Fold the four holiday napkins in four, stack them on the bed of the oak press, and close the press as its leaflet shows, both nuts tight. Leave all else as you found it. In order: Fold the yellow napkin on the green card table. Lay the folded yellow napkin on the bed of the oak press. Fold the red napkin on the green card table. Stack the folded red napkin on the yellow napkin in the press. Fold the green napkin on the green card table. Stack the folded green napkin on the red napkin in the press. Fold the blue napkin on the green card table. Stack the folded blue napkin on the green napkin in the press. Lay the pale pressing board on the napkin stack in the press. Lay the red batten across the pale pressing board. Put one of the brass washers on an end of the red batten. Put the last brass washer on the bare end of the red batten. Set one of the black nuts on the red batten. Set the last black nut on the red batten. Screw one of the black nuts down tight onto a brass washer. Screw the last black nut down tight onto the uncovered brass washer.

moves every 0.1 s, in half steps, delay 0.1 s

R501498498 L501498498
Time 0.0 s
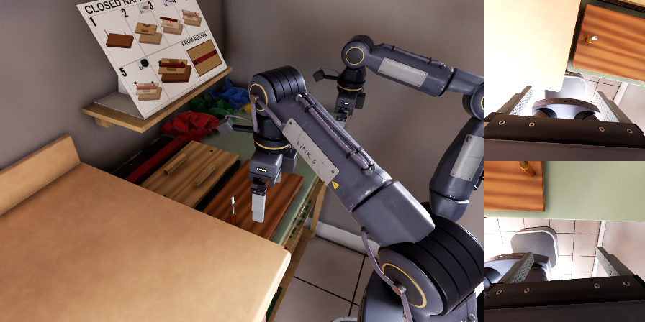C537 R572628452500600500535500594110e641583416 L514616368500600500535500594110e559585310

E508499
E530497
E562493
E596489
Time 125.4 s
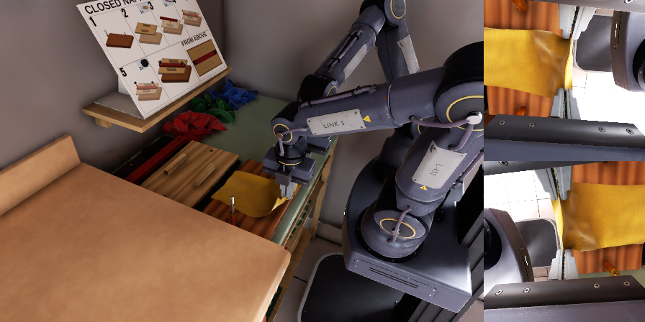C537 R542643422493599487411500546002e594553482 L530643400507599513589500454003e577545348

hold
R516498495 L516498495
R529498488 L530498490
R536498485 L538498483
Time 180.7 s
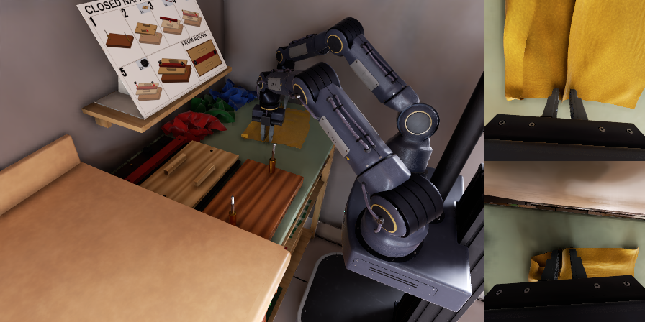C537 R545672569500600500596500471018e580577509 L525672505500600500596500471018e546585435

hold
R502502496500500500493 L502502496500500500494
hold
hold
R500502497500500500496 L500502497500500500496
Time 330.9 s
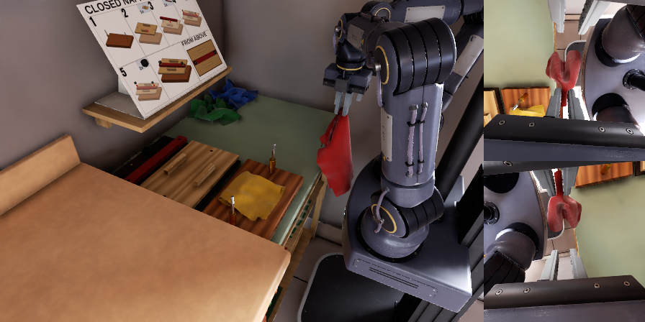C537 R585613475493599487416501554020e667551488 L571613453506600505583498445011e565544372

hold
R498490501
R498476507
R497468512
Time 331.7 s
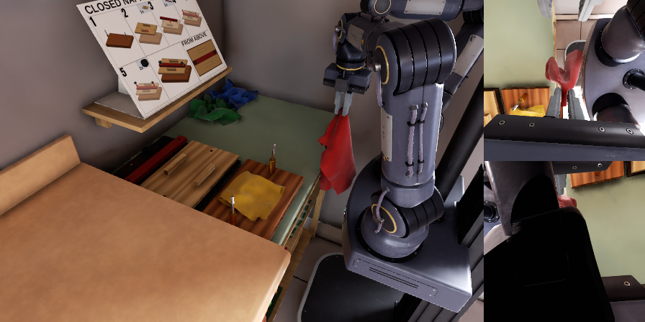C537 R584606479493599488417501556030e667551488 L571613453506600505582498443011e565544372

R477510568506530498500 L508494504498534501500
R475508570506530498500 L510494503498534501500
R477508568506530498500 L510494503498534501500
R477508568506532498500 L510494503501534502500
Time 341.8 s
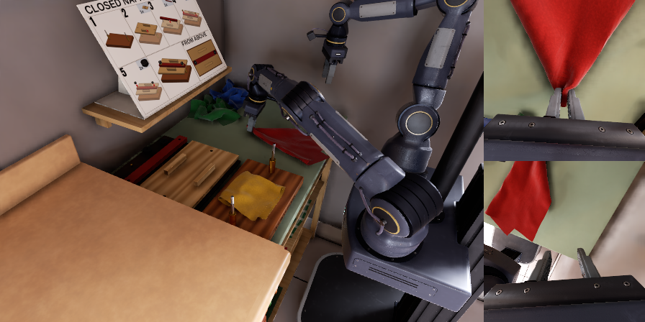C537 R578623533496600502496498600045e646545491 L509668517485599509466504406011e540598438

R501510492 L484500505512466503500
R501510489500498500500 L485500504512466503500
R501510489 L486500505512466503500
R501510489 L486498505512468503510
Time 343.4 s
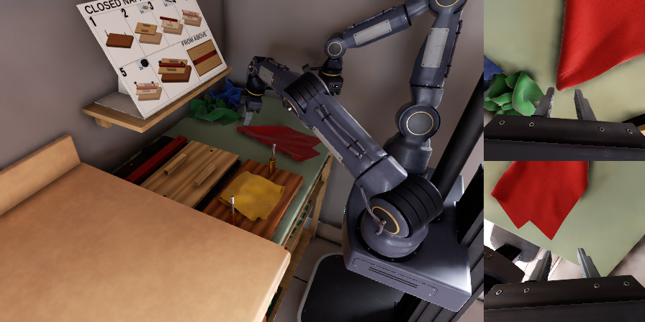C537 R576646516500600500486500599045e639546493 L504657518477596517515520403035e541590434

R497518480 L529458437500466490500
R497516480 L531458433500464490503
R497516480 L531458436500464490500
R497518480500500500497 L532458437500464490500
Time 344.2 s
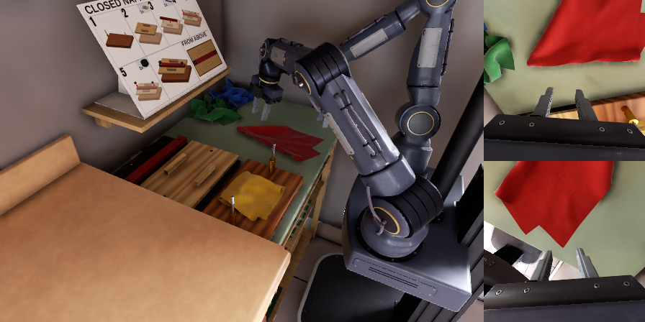C537 R574655507500600500485500599042e633546495 L516639494484598508563516424038e543566414

R498518481 L534456436501464489500
R497516482 L532460440500466490503
R497510487 L521474461499478493500
hold
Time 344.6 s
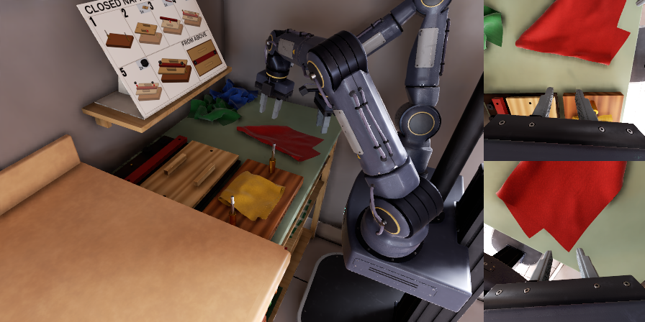C537 R574659504500600500485500599042e630546495 L523631481490599505581512442038e547558403

hold
L502500499500502500503
L500498497
L500498497500500500500
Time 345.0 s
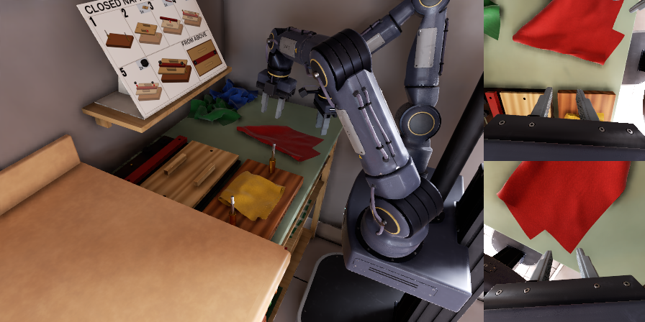C537 R574659503500600500485500599042e629546495 L524630479491599505583510445041e547557401

hold
hold
hold
R498518504
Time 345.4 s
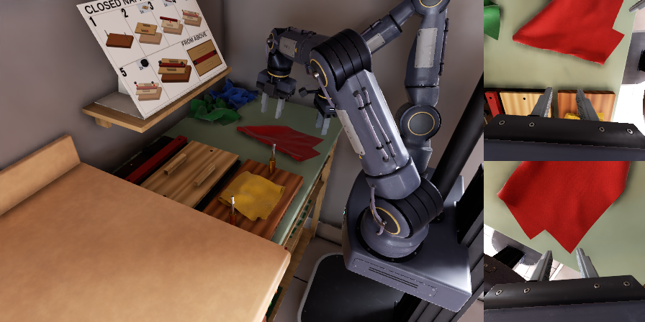C537 R574659503500600500485500599042e629546495 L524630479491600505583510445041e547557402

R497538510501500502500
R497548512501502502500
R497544512
R498530507
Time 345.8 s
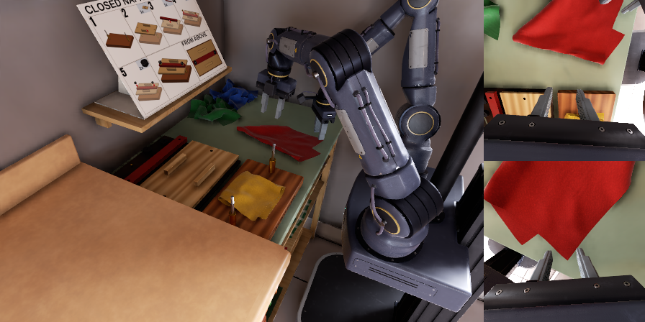C537 R573667506500600500486500599042e624548498 L524630479491600505583510445041e547557402

R498518501
R500512497
R502510499
R502506499
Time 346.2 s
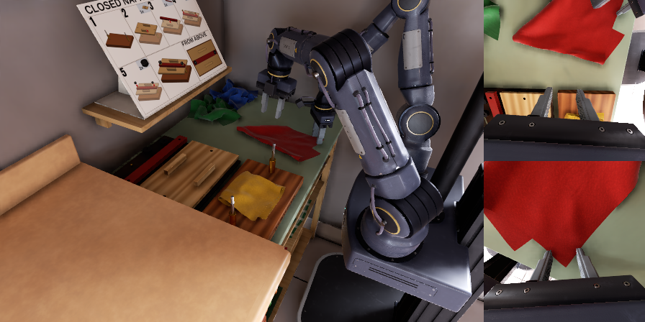C537 R572672506499600500486500599042e619549499 L524630479491599505583510445041e547557402

hold
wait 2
R502502499500500500493
hold
hold
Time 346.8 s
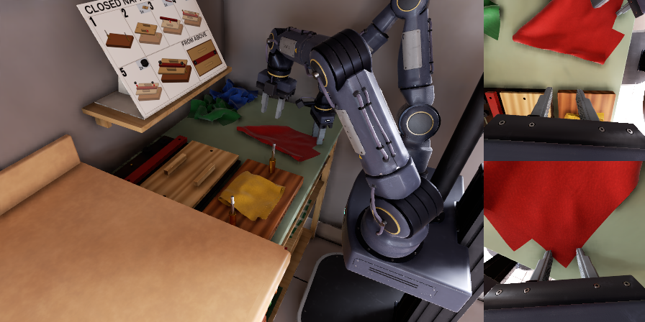C537 R572672506499600500486500599042e618549500 L524630479491599505583510445041e547557402

R502502499500500500504
hold
hold
R502502499502500499494
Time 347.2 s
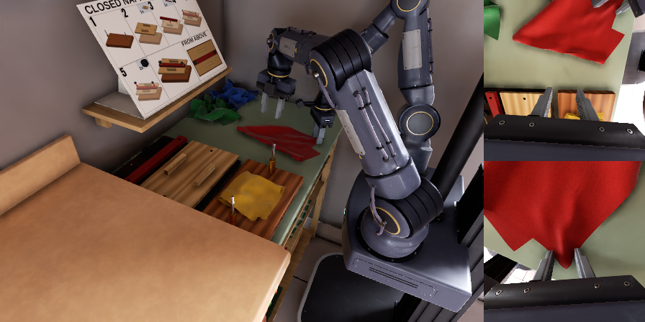C537 R572672506499600500486500599035e618549500 L524630479491599505583510445041e547557402

hold
R500502497500500500493
R500502497500500500504
R502502499
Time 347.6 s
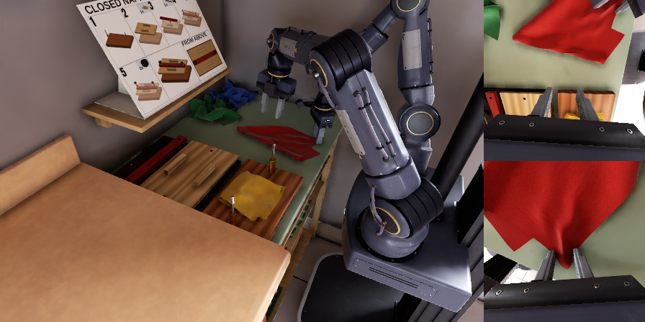C537 R572672506499600500486500599029e618549500 L524630479491599505583510445041e547557402

hold
R502502499500500500494
hold
hold
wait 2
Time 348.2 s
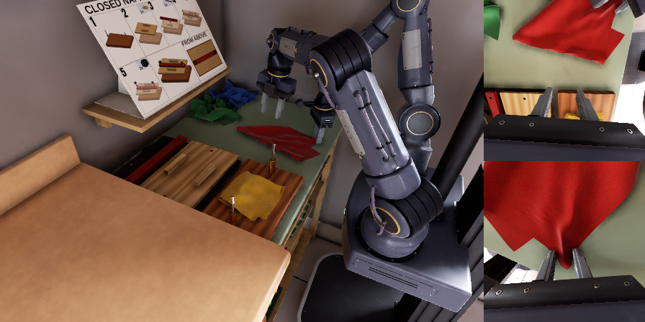C537 R572672506499600500486500599026e618550500 L524630479491599505583510445041e547557402

hold
R503502498500500500494
hold
hold
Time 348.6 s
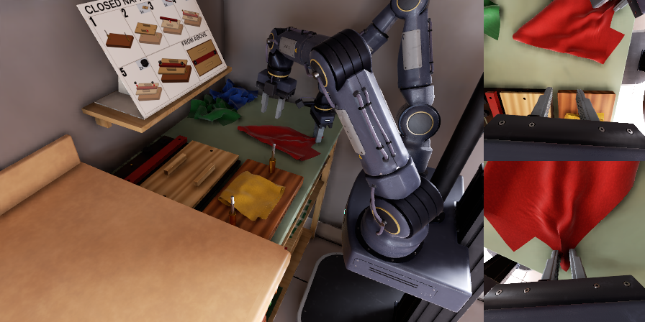C537 R572672506499600500486500599017e618549500 L524630479491599505583510445041e547557402

hold
R502502499502500499494
hold
hold
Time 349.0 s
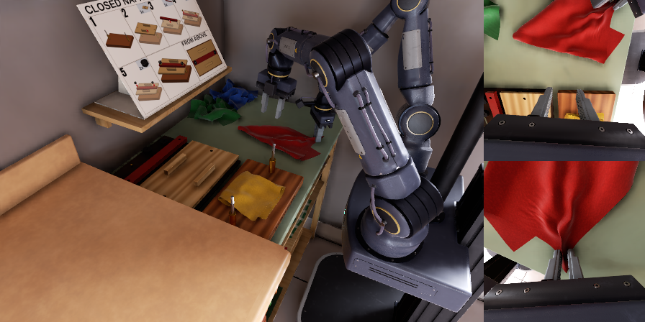C537 R572672506499600500486499599011e618549500 L524630479491599505583510445041e547557402

hold
R502502499500500500496
hold
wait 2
R502502499500500500495
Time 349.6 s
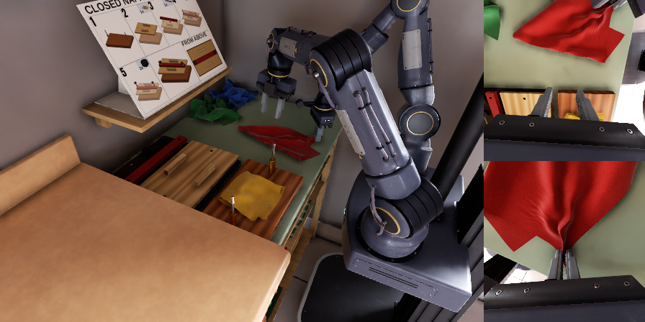C537 R572672506499600500486500599005e618549500 L524630479491599505583510445041e547557402

hold
hold
hold
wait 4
R502490499500494500500 L510502497500490500500
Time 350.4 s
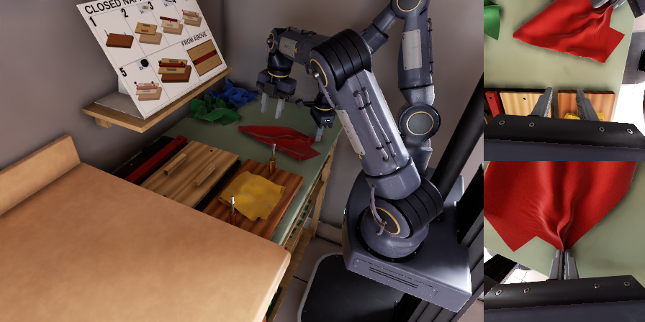C537 R572672506499600500486500599002e618549500 L524630479491599505583510445041e547557402

R503478500500488500500 L521508494500478497500
R504470502500486500500 L527510492502472496500
R504468502500486500500 L527512492502472496500
R507472515498480501500 L534518499500470497500
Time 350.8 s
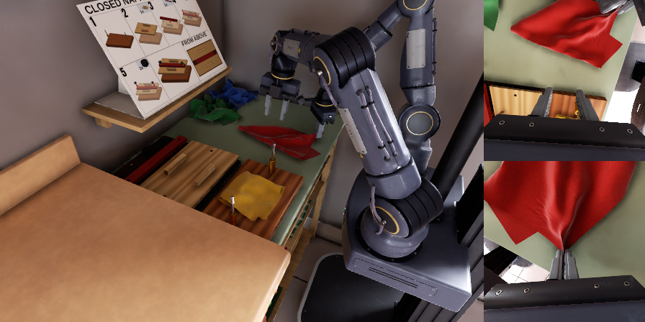C537 R573667507499600500478500598002e622549499 L528631478492600504590509458041e549556401

R510478530497472502500 L543524507499468496500
R514480537497468502500 L547526509499468496500
R514480537498466504500 L549526510499468496500
R514480535498466504500 L549528508499468496500
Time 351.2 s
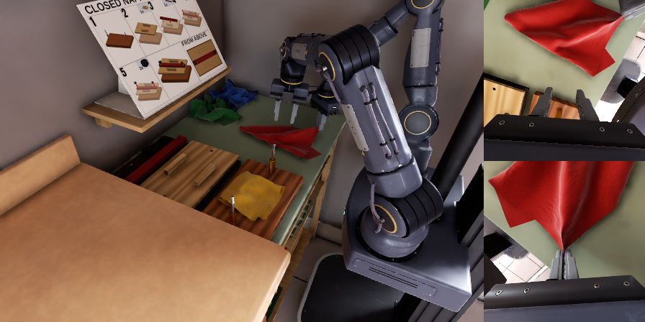C537 R575663513498600498459501591002e628548499 L536637480494600502598506480041e552555404

R513480536495468504500 L549528508499468496500
R514480537495468504500 L549528508499468496500
R514480537496466505500 L549526508499468496500
R513480536498466504500 L547526509501468494500
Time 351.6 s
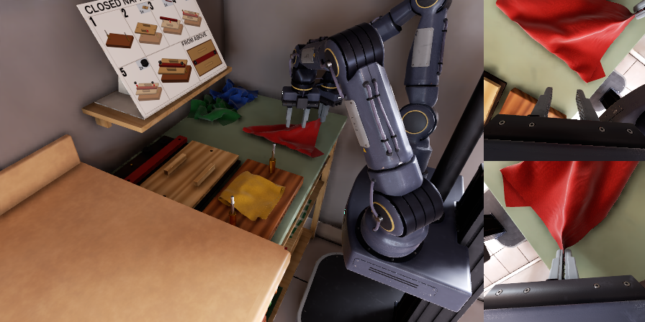C537 R578659521496600494439503579002e632548500 L547643482497600500600503503041e555556409

R513480533497468502500 L545524509501470494500
R509488521498480501500 L528516504500480497500
hold
R500498497
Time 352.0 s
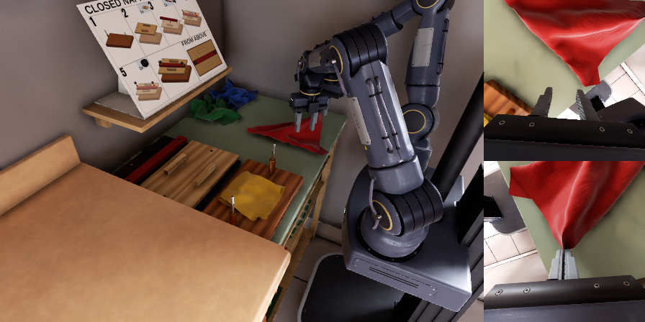C537 R580656528495599491425502566002e634548500 L554647484500600500598500521041e558556412

hold
L502498499
hold
R497496502500502500500
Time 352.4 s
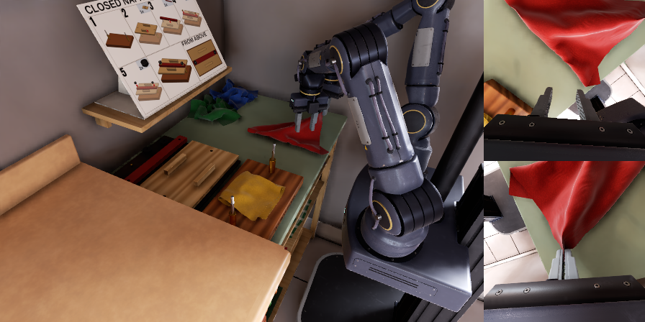C537 R579656527495600491425502566002e634548500 L554647484500600500598500521041e559556412

R488492517504508499500
R479486534508514497500
R475484540508516497500
R473484541508516497500
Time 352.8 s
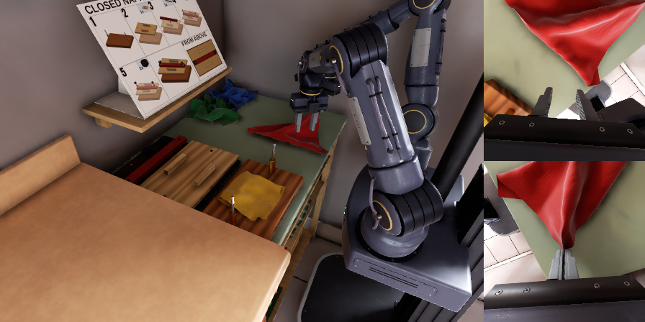C537 R576654532496600494430501571002e632549501 L554647484500600500598500521041e559556413

R475484540509516495500
R474484538509516495500
R475484540508516497500
R473484541508516497500
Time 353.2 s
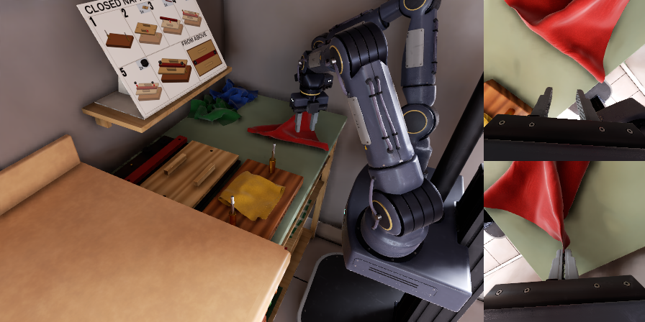C537 R571651541499600500439499579002e627550504 L554647484500600500598500521041e559556412

R475484540509516495500
R479486534508514497500
R487490520504510499500
hold
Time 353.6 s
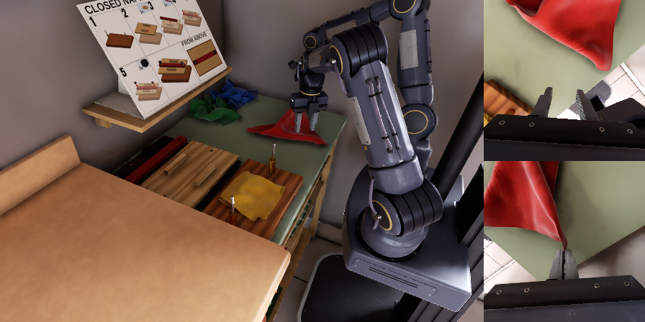C537 R566648550502600505448497585002e621552506 L554647484500600500598500521041e559556412

hold
hold
hold
L516508511500486500500
R500498497 L530518522500470500500
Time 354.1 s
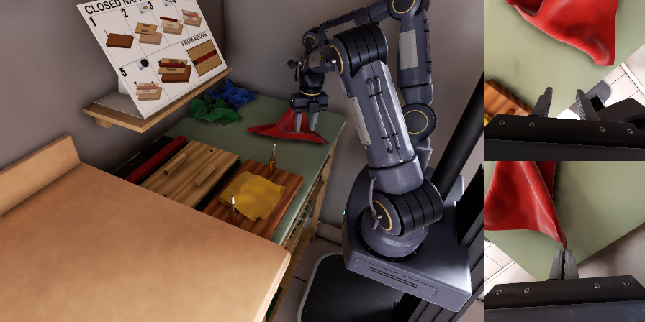C537 R565648550502600505448496586002e621552506 L554647484500600500598500521041e559556412

L540524529500462500500
L536522527500462500500
L536522527500462500500
L538522529501464502500
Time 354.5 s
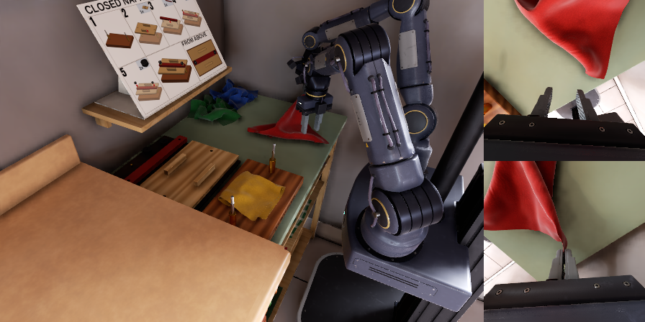C537 R565648550502600505448496586002e621552506 L561652490500600499590500544041e563558419

L540524529501464502500
L539522528502462499500
L536522527502462499500
L535522526500464500500
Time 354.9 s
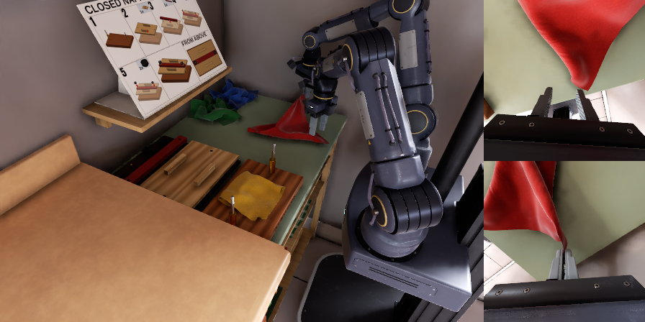C537 R565648550502600505448496585002e621552506 L569657496500600500574500567041e570561427

L530530522500474500500
L522536518500482500500
L516540518501486502500
L514536515501488502500
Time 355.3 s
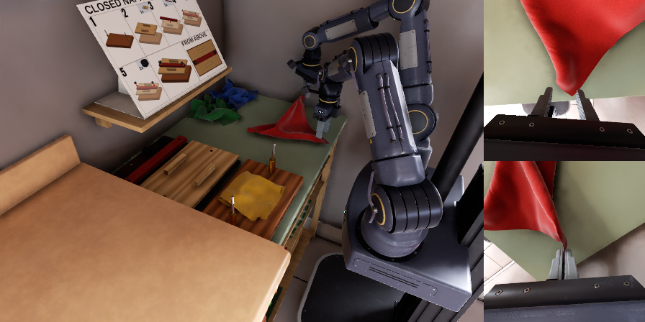C537 R565648550502600505448496585002e621552506 L575663502500600499559500581041e575566433

L509522508502492499500
L504506502
hold
hold
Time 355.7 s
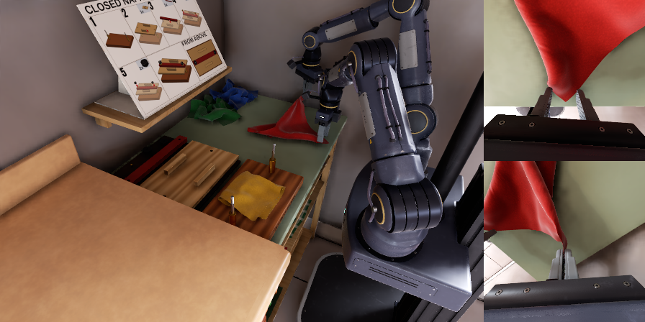C537 R565648550502600505448496585002e621552506 L577668504500600500554500584041e576569437

hold
L502502499
L502508499501500502500
L502510499
L500512497
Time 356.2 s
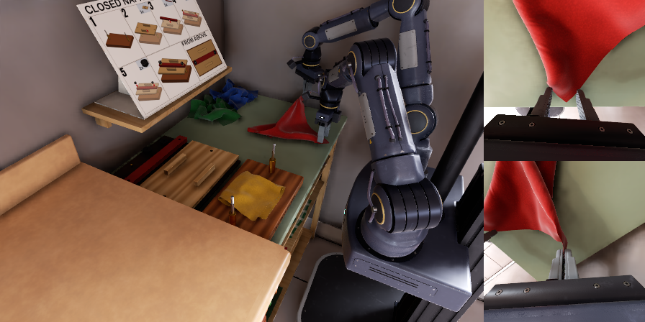C537 R565648550502600505448496585002e621552506 L577669504500600500554500584041e577570437

L500512497
L500510497
hold
L500502497
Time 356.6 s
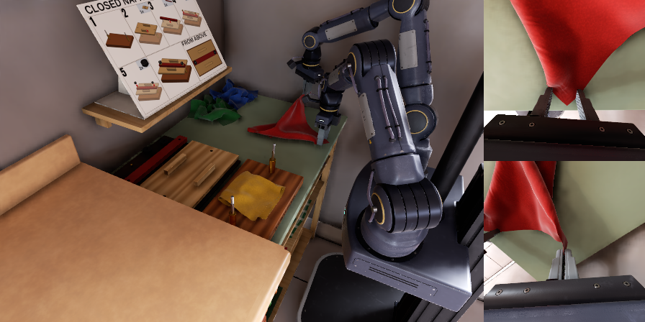C537 R565648550502600505448496585002e621552506 L577672504500600500554500584041e577570438

hold
hold
L500502497500500500494
hold
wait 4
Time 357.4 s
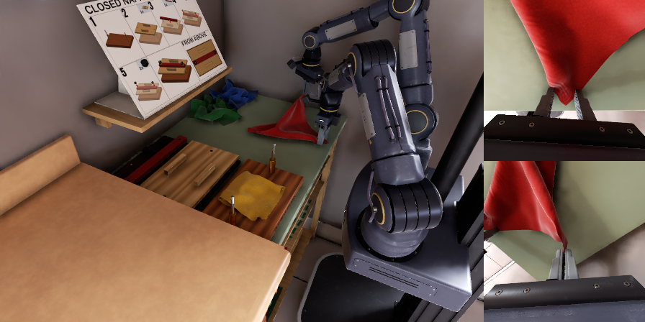C537 R565648550502600505448496585002e621552506 L577672504500600500554500584035e577570438

L502502499500500500494
hold
L500502497
hold
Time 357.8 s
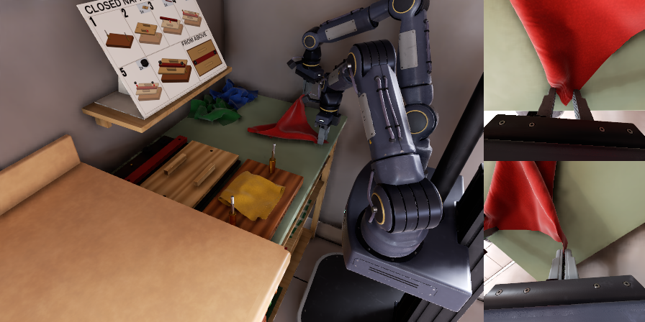C537 R565648550502600505448496585002e621552506 L577672504500600500554500584029e577571438

L500502497500500500494
hold
hold
hold
L500502497500502500493
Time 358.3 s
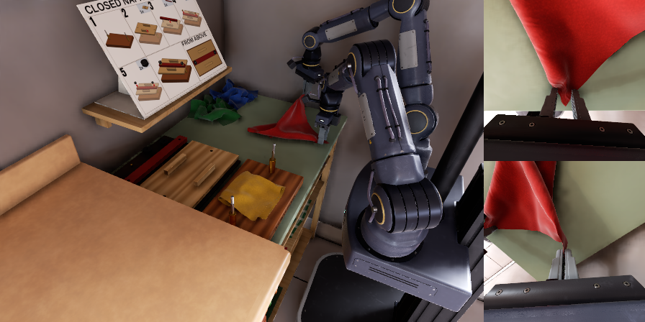C537 R565648550502600505448496585002e621552506 L577672504500600500554500584024e577571438

hold
hold
hold
L500502497500500500494
hold
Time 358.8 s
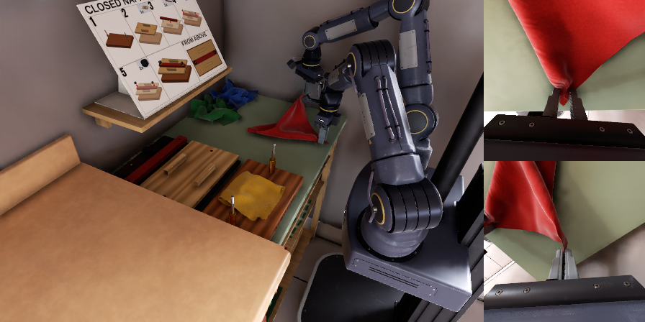C537 R565648550502600505448496585002e621552506 L577672504500600500555500584017e577571438

hold
hold
L500502497498498501497
L500502497498498501504
L500502497500500500500
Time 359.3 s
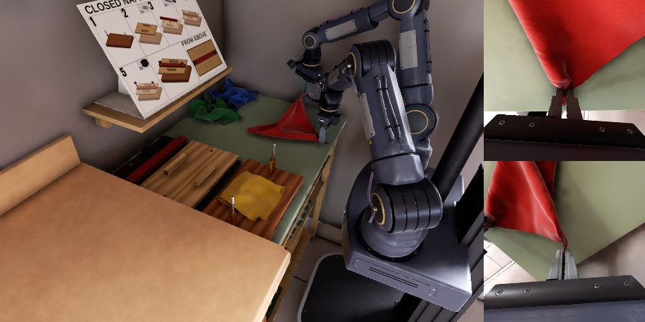C537 R565648550502600505448496585002e621552506 L577672504500600500554500584007e577571438

hold
L500502497500500500490
hold
hold
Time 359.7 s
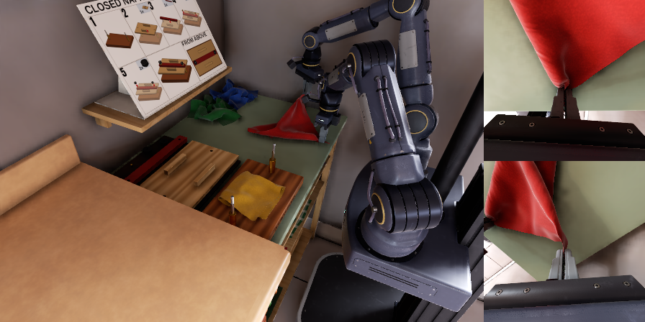C537 R565648550502600505448496585002e621552506 L577672504500600500554500584002e577571438

hold
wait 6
R507490492500496500500 L493478488500514500500
R515480486502492499500 L486454478501526502500
R519474483503490500500 L482440473501532502500
